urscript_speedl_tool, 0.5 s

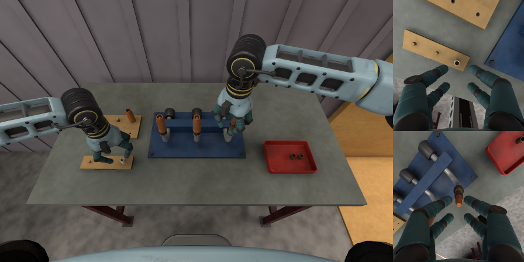R 98 450 320, 0 100 -1, 73 0 -68, 19, tips 19 -18 131, 19 17 131, -19 18 131, -19 -17 131. L -252 536 268, -1 100 1, 92 0 38, 35, tips 19 25 131, 19 -25 131, -19 -24 131, -19 25 131. Base. Head 0 57. Camera 633, 0 84 55, 100 0 0

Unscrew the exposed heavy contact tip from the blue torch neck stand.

speedl(in_tool([0.020, -0.034, 0.000, 0.01, 0.00, 2.12]), a=5) # right
rq_move(211) # right
set_thumb([0.000, 0.000, 0.000]) # right
set_index([0.000, 0.000, 0.000]) # right
set_middle([0.000, 0.000, 0.000]) # right
set_ring([0.000, 0.000, 0.000]) # right
speedl(in_tool([-0.004, -0.001, 0.067, 0.00, 0.00, 0.00]), a=5) # left
rq_move(176) # left
set_thumb([0.000, 0.000, 0.000]) # left
set_index([0.000, 0.000, 0.000]) # left
set_middle([0.000, 0.000, 0.000]) # left
set_ring([0.000, 0.000, 0.000]) # left
set_base([0.000, 0.000, 0.000])
set_head([0.00, 0.00])
